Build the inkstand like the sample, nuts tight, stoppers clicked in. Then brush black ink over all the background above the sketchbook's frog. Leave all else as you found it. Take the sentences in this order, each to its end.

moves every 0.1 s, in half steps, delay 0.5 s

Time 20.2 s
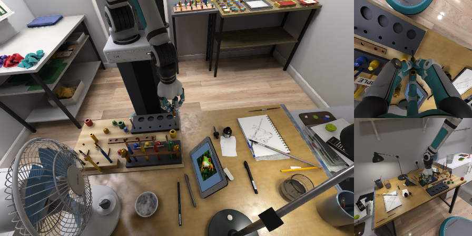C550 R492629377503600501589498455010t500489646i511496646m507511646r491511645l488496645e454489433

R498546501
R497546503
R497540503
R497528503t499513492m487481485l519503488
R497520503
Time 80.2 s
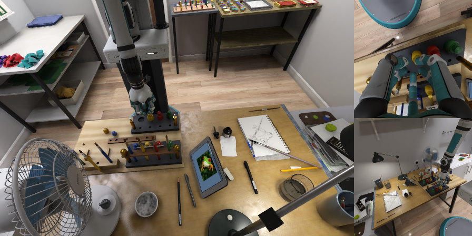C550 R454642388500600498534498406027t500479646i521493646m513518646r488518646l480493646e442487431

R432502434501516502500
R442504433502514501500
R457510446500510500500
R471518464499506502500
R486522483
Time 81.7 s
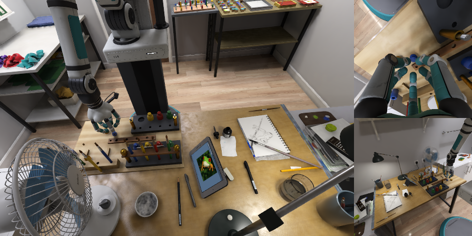C550 R415647368500600501506501400027t500479646i521493646m513518646r488518646l480493646e423496418

R499524504
R499520502
R500516500
R498508499
hold
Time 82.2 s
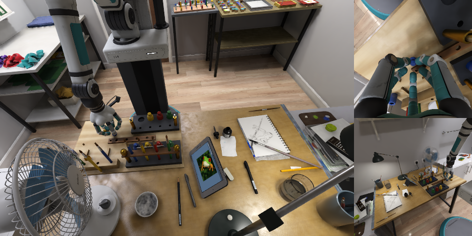C550 R415653367500600500505500400027t500479646i521493646m513518646r488518646l480493646e422499413

R499498502
hold
hold
hold
Rt500503500i497501500m498498500r502497500l503501500
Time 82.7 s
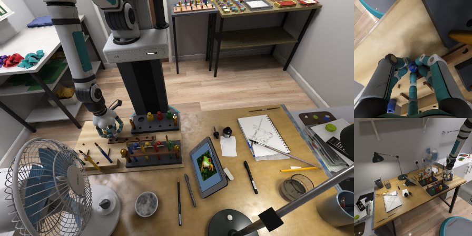C550 R415658367500600500505500400027t500479646i521493646m513518646r488518646l480493646e421503410

Rt500504500i496501500m497497500r502496500l504502500
Rt500504500i496501500m497497500r503496500
Rt500504500i496501500m497496500r503496500l504502500
Rt500504500i496501500m497496500r503496500l504501500
Rt500504500i496501500m497496500r503496500l504501500
Rt500501500i495502500m498498500r502497500l505501500
Ri499501500m499499499r501498499l501500500
Rt500508495i489504493m493489493r508489492l511504493
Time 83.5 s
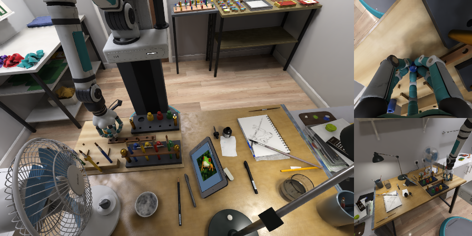C550 R415658367500600500505500400020t500482646i518494646m511515646r489515647l483494646e421503410

Rt500516490i479507485m486481485r514481484l521507485
Rt500521486i472509478m482475478r518476477l527509478
Rt500520487i473509479m483476479r517476479l526509480
Rr517477479
hold
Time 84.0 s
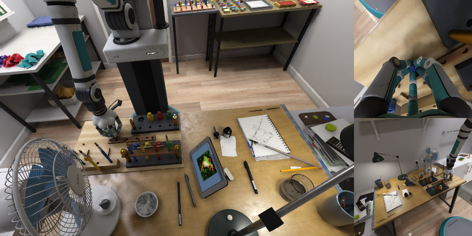C550 R415658367500600500505500400015t500484647i515495648m509513647r491512648l486495648e421503410

Rt500519488
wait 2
R498482501
R494462498
R478446489
R457440475
R434452460
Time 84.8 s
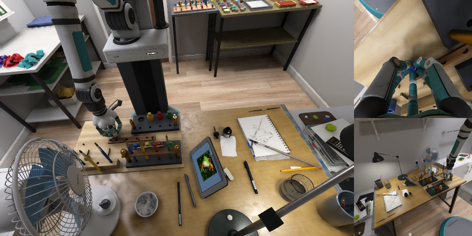C550 R415658367500600500505500400011t500486646i514496646m508511646r492511646l488496646e421503410

R419468449
R412484445
R408494444
R410500445
R413502448
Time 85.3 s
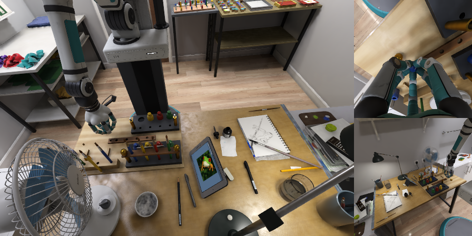C550 R410647364500600500505500400011t500486646i514496646m508511646r492511646l488496646e420497416

R425506456
R442510464
R465516477
R486518492
R496510499i472508479m485476479r518478480
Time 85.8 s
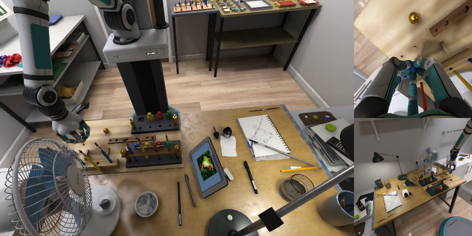C550 R386643349501600500505500400011t500486646i514496646m508511646r492511646l488496646e409504412

hold
R501498502
hold
hold
hold
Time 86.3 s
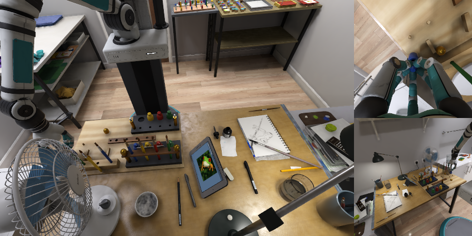C550 R373647341500600500505500400011t500486646i514496646m508511646r492511646l488496646e402513407

R501498502
R503498503
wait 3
R500500500
R500504500
R500506500
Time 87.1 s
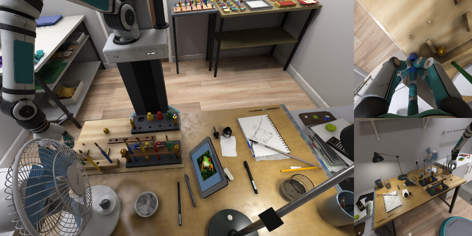C550 R373648341500600500505500400011t500486646i514495646m508511646r492511646l488496646e402513407

R499506502
R499504502
R499504502
R500504500
hold
hold
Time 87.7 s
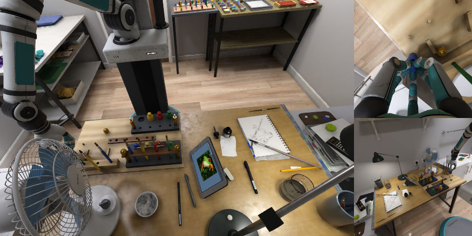C550 R373649340500600500505500400011t500486646i514495646m508511646r492511646l488496646e402513406

hold
R501500502
R501504502
R499508502
R499510502
R501514502
R501518502
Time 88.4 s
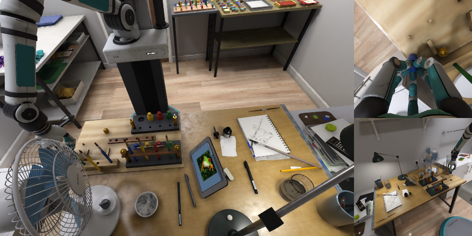C550 R373650340500600500505500400011t500486646i514495646m508511646r492511646l488496646e401514406

R501522504
R501526504i473509480m483477480r517476479
R501532504
R501534504
R501538504
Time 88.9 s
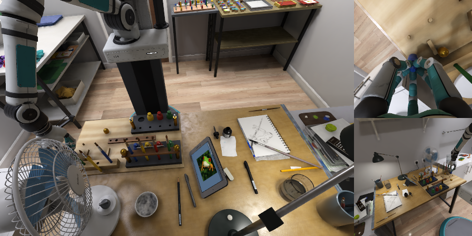C550 R373651340500600499505499400011t500486646i514495646m508511646r492511646l487496646e401515405

R499502498500500500500
hold
hold
hold
hold
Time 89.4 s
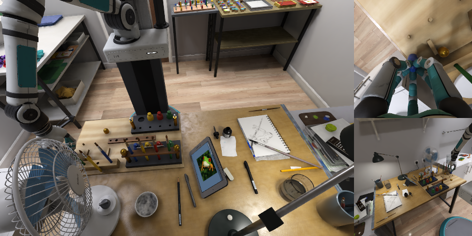C550 R373651340500600499505499400011t500486646i514495646m508511646r492510646l487496646e401516405

hold
R499486504
R502470507
R514450517500496500500
R527438531500492500500
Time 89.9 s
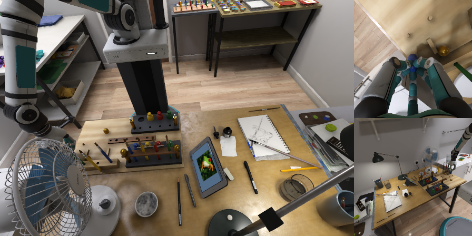C550 R373651339500600499505499400011t500486646i514495646m508511646r492510646l487496646e401515405

R543448552500488500500
R557466569500486500500
R564482573502486501500
R566490573502484501500
R570496574501482498500
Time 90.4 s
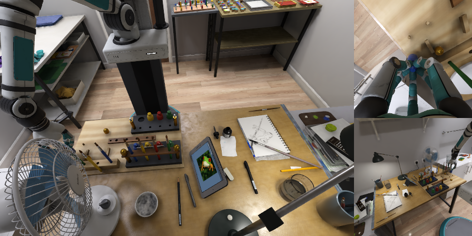C550 R375644342500600499507499400011t500486646i514496646m508511646r492510646l488496646e403511408

R573498571501482498500
R577500564502482499500
R581500559502482501500
R585498552500480500500
R589498546501480498500
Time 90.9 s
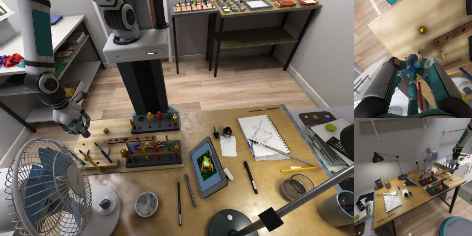C550 R391637360499600499521499402011t500486646i514496646m508511646r492510646l488496646e412496420

R590498541502482499500
R592500535501484498500
R592504533501486498500
R591508530501486498500
R580518525501488498500
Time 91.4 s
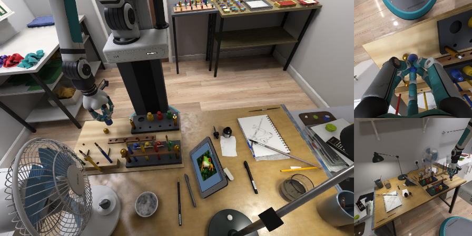C550 R414637376499600499539500408011t500486646i514496646m508511646r492510646l488496646e422488429

R562528522501492498500
R534530512501496498500
R512526503
R501516502
R499504502500498500500
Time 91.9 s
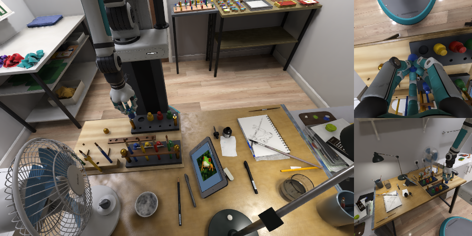C550 R440639385500600500552500415011t500486646i514496646m508511646r492510646l488496646e434486433

hold
R498498501
hold
hold
R496498501
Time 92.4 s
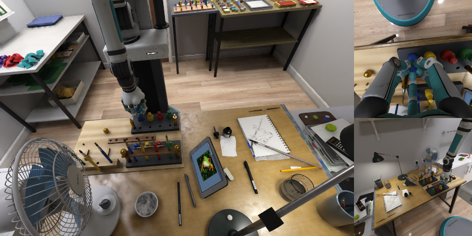C550 R447645388500600500555500416011t500486646i514496646m508511646r492510646l488496646e439489427

hold
hold
hold
R497500503499500498500
R497502503495500494500
R498504501495500494500
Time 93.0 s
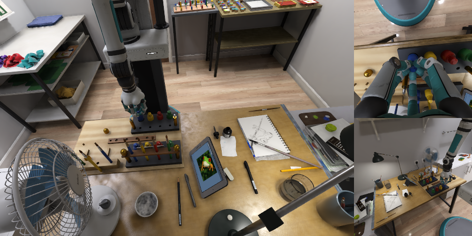C550 R446645387500600501555501417011t500486646i514496646m508511646r492510646l488496646e439489427

R498506501
R498506501
R498506501
R498508501
R499508502
R499508502
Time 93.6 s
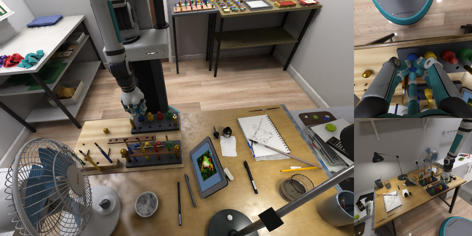C550 R446646387502600498555497417011t500486646i514496646m508511646r492510646l488496646e438489427

R498508501
R498504501
R498498501
hold
hold
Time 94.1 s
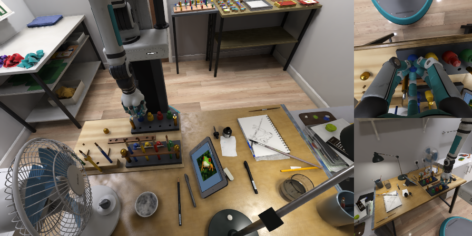C550 R446649388503600498555497417011t500486646i514496646m508511646r492510646l488496646e438491425

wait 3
Ri474508481m485477480r517478480l525509481
Rt500509495i487504492m492488492r509489492l513505492
Rt500499500i499500500m499500500r500499500l501500500
Ri501500500m500501500r499500500l499500500
Rr499500500l499500500
Rt500500499i501500499m500500499r500500499l499500499
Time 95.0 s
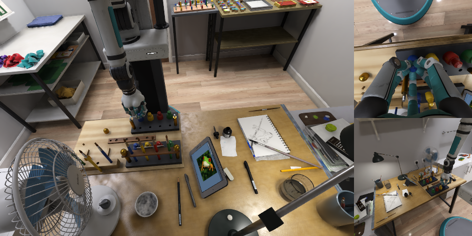C550 R446650387503600498555497417011t500486646i514496646m508511646r492510646l488496646e439491424

Rt500499499m501501499r500501499l499499499
Rt500495499i505498499m503504499r497504499l495498499
Rt500493500i505498500m504505499r496506499l494498500
Rt500495501i504499501m503504501r496505500l495499501
Rt500498501m502502501r498503501
Rm501500501
hold
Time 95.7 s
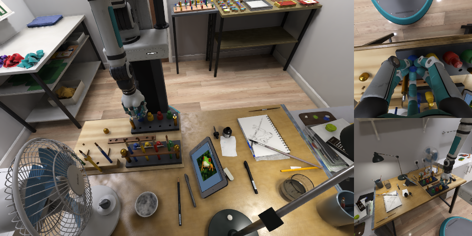C550 R446650387503600498555497417016t500484646i516495646m509514646r491512646l485495646e439491424

hold
R499484502t500501500i498500500m499499500r501499500l501500500
R498468501t500504500i495501500m497496500r503496500l504501500
R491448495500502500500
R481438486500504500500t500504500i495502500m497496500r503496500l504502500
R461442468500504500500t500504500i495502500m497496500r503496500l504502500
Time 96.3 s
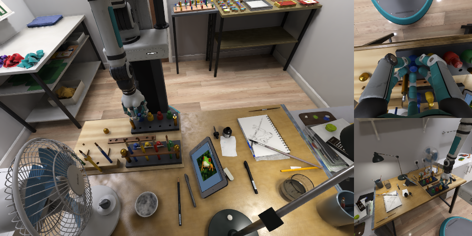C550 R446650387503600498555497417028t500478646i521493647m513518647r487518647l480493646e439491424

R445454451502506501500t500504500m497496500r503496500l504502500
R436470440502506501500i499500500m499499500r501499500l502500500
R431486436501506502500t500505498i491503496m495493496r505493496l508502496
R429502436501506502500t500500501i499500500m499499500r501499500l501500500
R431514436499506502500t500502499i495502498m497496498r503496498l504501498
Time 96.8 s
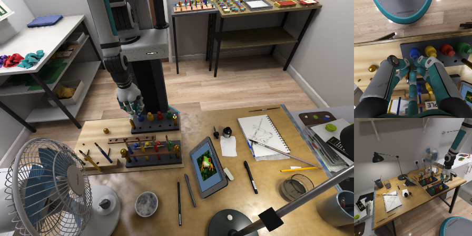C550 R443638385503600498554497416018t500483646i516495647m510514647r490514647l484495646e436486433

R439532443499506502500t500502499i496502498m497496498r503496498l504501499
R449550454t500501500i501500500m501501500r500501500l500500501
R467558472499504502500t500500501
R485556487
R497544497
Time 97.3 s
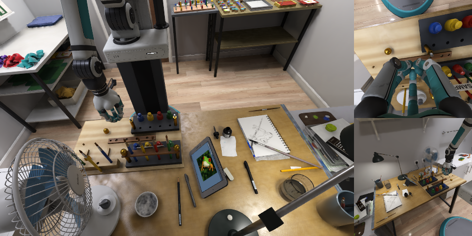C550 R425633368502600499549499413009t500487646i511496646m507510646r493510646l488496646e429488429

R499530502
R499514502
hold
hold
hold
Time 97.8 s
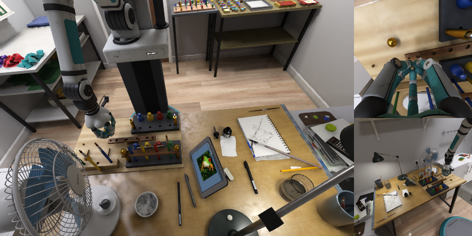C550 R416648358501600500546500411010t500487647i512496647m508511646r492511646l488496647e423499414

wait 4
R499510502
R499520502
R500526500
R500526500
R499520502
R499516504
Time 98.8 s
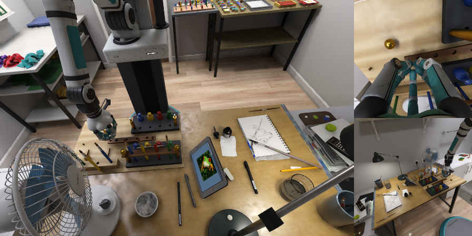C550 R416651358501600500546499411010t500487647i512496647m508511646r492511646l488496647e422501412

R499512502
R498510501
R489508503500502500500
R478508504500504500500
R469508508500506500500
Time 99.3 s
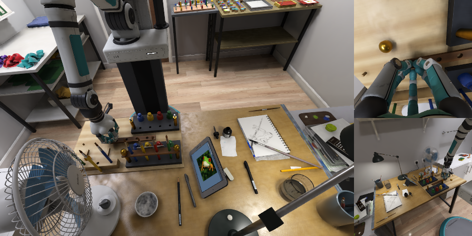C550 R416657358501600500546499411010t500487647i512496647m508511646r492511646l488496647e422505407

R464506510500508500500t500498501m499500501r499500501
R461506514502508501500l498499501
R459508513502508501500i499498501r499499501
R458508515499510502500r499500501
R458508517499510502500i499500500
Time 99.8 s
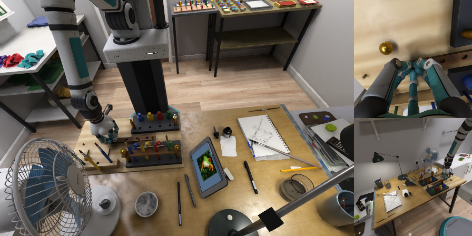C550 R414659358501600500544499410009t500488646i512497646m508511646r493511646l489497646e421506406

R458510517502510501500m494499499
R458510517502510501500r500500499
R458510517501510502500m492498498
R460510516501510502500m491498498
R466510515501508502500m490498498
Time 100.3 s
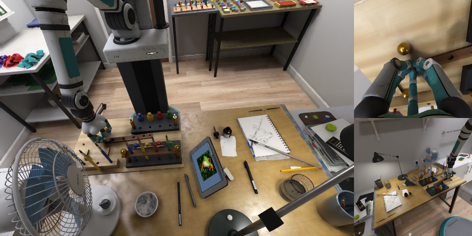C550 R404658360501600499537499407012t500487647i513496647m512511648r492511647l487496647e415506408

R471510514501508502500m489498497
R480510511m489499497
Rt500501500m489500497
Rm496500499
R499506504i502499501
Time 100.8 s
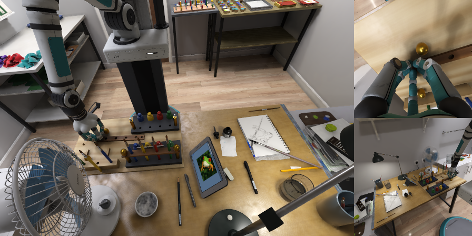C550 R394658363502600499528499404013t500486647i512496647m513510648r492511646l487496647e409506410

Ri503499502m501499500r500502502
R499502504i504499502m502499500
R499492504
R501478504i504498502r499503502
R501464502i501499500r500501500
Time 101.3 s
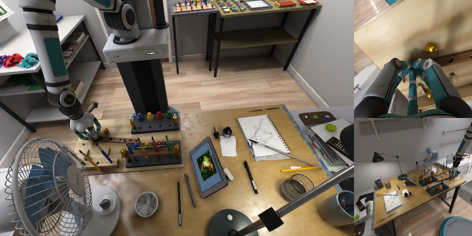C550 R390659365501600500525499403009t500487647i510497645m505512647r492509645l487496647e407507410

R499460502i499500500
R499468502r500499499
R499478502
R500488500
hold
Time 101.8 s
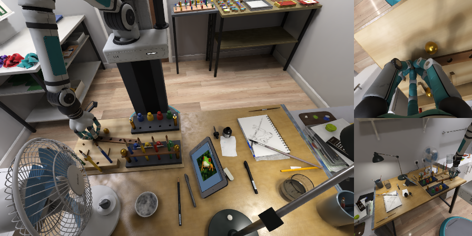C550 R390657365501600500525500403010t500487647i513496647m508511647r492511647l487496647e408505411

hold
hold
Rt500492502i510497504m504506502r496506503l490497504
Rt500469507i538488508m518524507r482525507l459487508
Rt500447506i575476498m531542506r468544506l430477500
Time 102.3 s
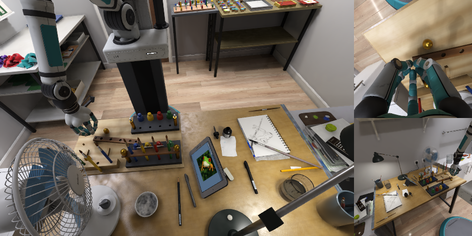C550 R391650365500600500525500403010t500487647i513496647m508511647r492510647l487496647e409500415

Rt500440499i580474485m537551499r466547501l421474485
Rt500457495i561480479m528539495r470541494l441480479
Rt500472492i535488479m519526492r482525492l466489481
Rt500485495i517494488l482494487
Rt500492497i509497492l490497492
hold
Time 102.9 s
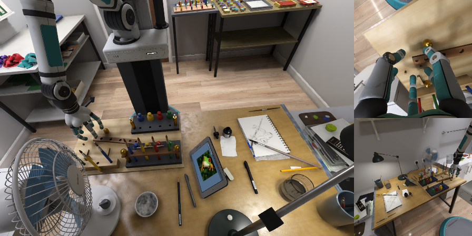C550 R391650365500600500525500403083t500448655i562480655m528539655r471540654l439480655e409501415

Rt500506500m499499500r501499500l497499497
R499494502t500512500m497496500r503496500
R499490502t500513500m495493500r505493500
R499486502t500511500m494492500r506492500
R499484502t500507500m494492500r506492500
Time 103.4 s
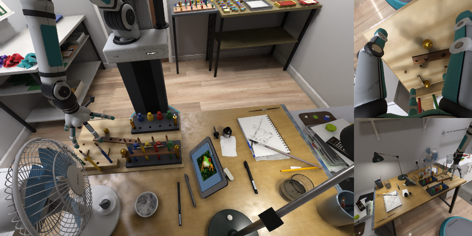C550 R391650365500600500525500403158t500409646i611464631m553572647r448572647l390464631e409501415

R502484501500502500500t500505500m494492500r506491500
R506486500t500504500m494491500r507491500
R513488499500504500500t500505500m494491500r507491500
R520490497500506500500t500506500m493491500r507491500
R524492496500508500500t500507500m493491500r507491500
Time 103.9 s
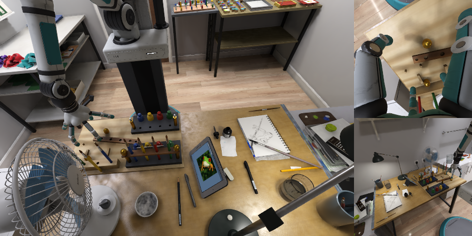C550 R391648365501600500525500403140t500424647i612463629m547564647r454564647l388463629e410500416

R526494495500510500500t500507500m493491500r507491500
R528494496500512500500t500507500m493491500r507490500
R529496494500514500500t500508500m493491500r507490500
R529498494500514500500t500508500m493490499r507490497
R529498494500514500500t500508500m493490495r507490493
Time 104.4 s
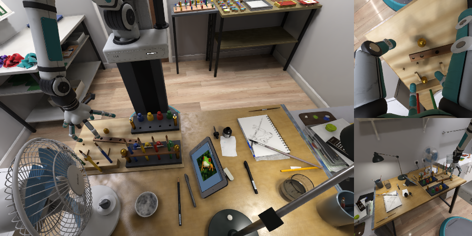C550 R394645364500600500521500402113t500432647i612463629m537551647r463551647l388463629e412498418

R528498496498514499500t500509500m493490491r507491490
R530500496498514499500t500510500m494491489r506491489
R529500494500514500500t500511496m494492490r503496494
R529502494500514500500t500511492m498496494r502496495
R528502496500512500500t500511489m498497497r502498498
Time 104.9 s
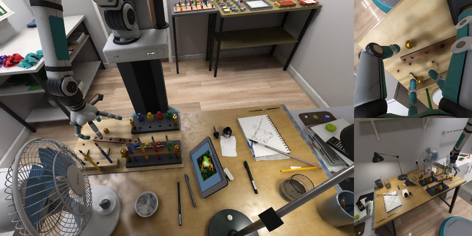C550 R402644362500600500509500400082t500444647i612463629m527538646r474536645l388463629e416497418

R528504496501510498500t500511489
R524508495501510498500t500505495
R520510497500508500500t500502497
R513512499498506499500t500501499
R506514500498504499500t500501501m499499500r501498500
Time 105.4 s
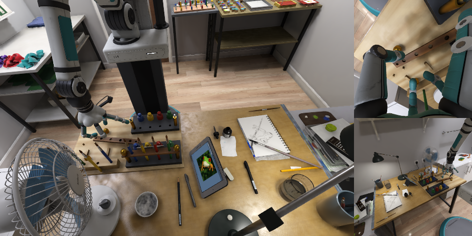C550 R410644360500600500495500400052t500461641i612463629m519525633r481526633l388463629e420497416

R502516501t500503500i497501503m497496498r503496498l502501502
R499516502t500501499i501500500m499500500r499500500l499500500
R499516502500500500500t500502498i499500501m499499499r501499499l501500501
R499516502t500500499i501500499m501502501r498502501l499500499
R500514500i501500499
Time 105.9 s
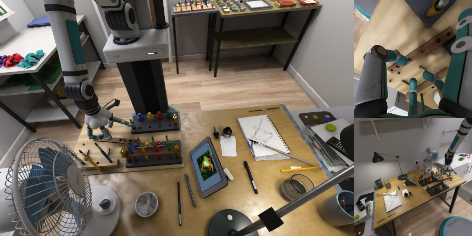C550 R416647359500600500487500401045t500468633i612463629m518524633r483525633l388463629e423499414

R500512500i503499497l499500499
R499510502
R498508501
hold
R499500502
